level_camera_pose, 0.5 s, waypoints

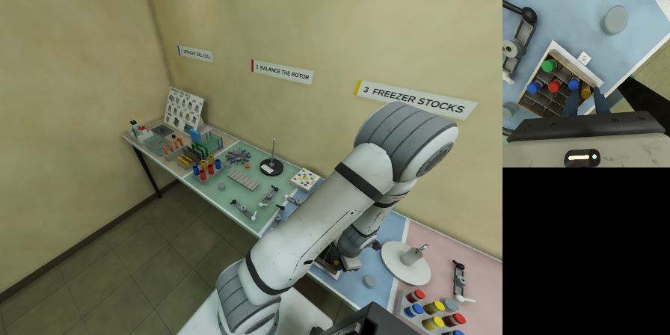R 319 738 283, 0 100 0, 11 0 -99, 27. Base. Camera 1580, 0 67 74, 100 0 0
R580685321500600500511500401027 B500500500

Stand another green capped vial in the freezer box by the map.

R587677330
